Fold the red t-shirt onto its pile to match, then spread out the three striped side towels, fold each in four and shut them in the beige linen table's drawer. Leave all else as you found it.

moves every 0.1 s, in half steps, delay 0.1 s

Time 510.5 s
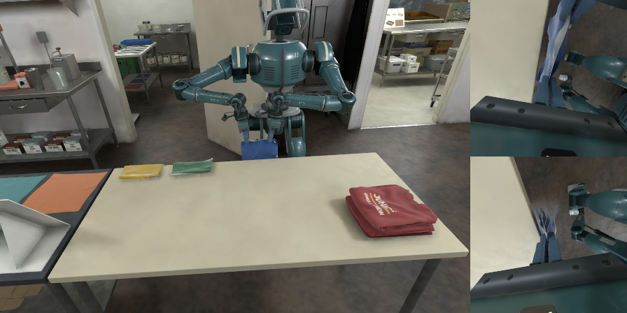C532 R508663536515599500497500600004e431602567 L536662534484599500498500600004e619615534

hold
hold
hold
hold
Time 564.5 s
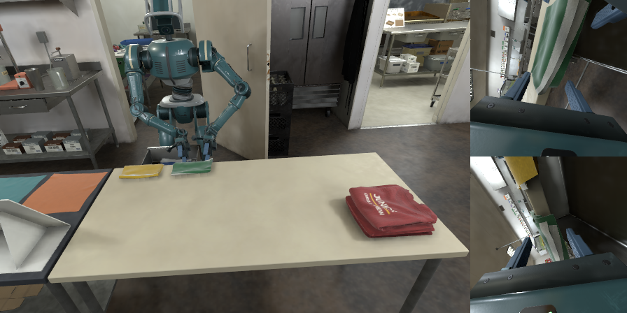C532 R425685529515520403510597521069e354644612 L455683529494520402492597521070e505622612

R503502472 L499504472
R502502480500500500500 L498502480
R501500490 L501500488
hold
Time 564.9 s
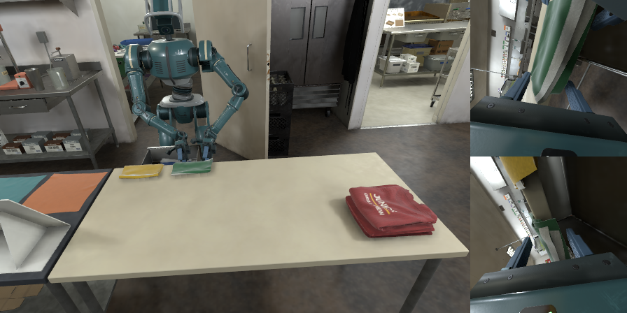C532 R425686524515520403510597521069e358642610 L455684524494520402492598521070e502622611

hold
hold
R500498500500500500489 L500500500500502500488
R500496498500500500477 L500498500500502500477
R500496498 L500496500
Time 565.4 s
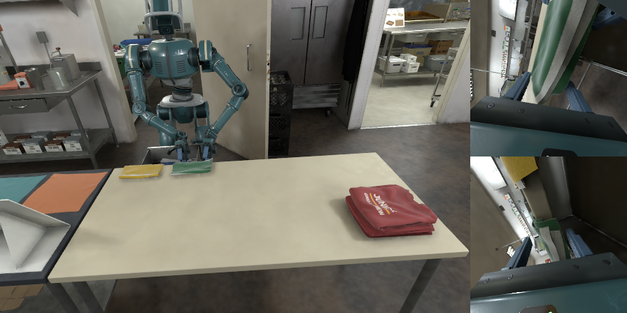C532 R425685524515520403510597521061e357642610 L455684524493520402492598521063e503622611

R500496498500500500478 L498494500500500500477
R500496500 L500494500
R500496500500500500484 L500494500500500500483
R500496500 L500494500
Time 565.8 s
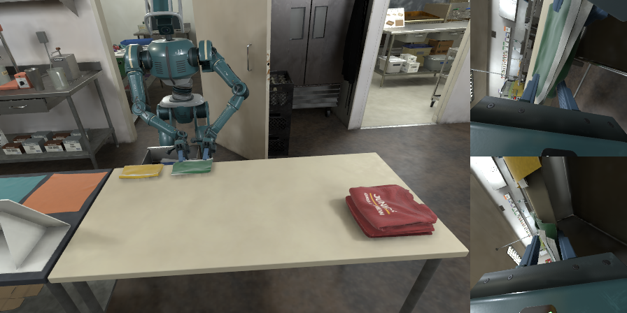C532 R425684524515520403510597521026e357642610 L455683524493520402492598521027e503622611

R500496500500500500485 L500494500500500500485
R500496500 L500496500
R500496500500500500493 L500496500500500500493
R500498500500500500494 L500494500500500500494
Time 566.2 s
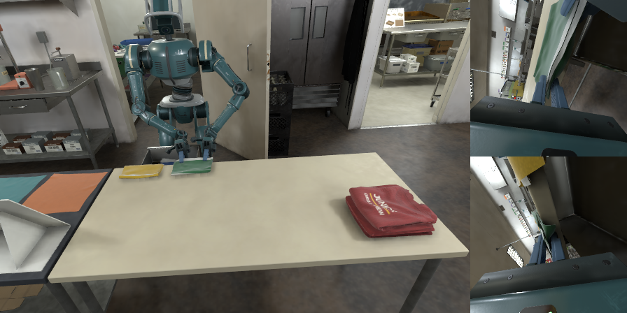C532 R425683524515520403510597521007e357642610 L455681524493520402492598521007e504621611

R500500500 L500494498
hold
hold
hold
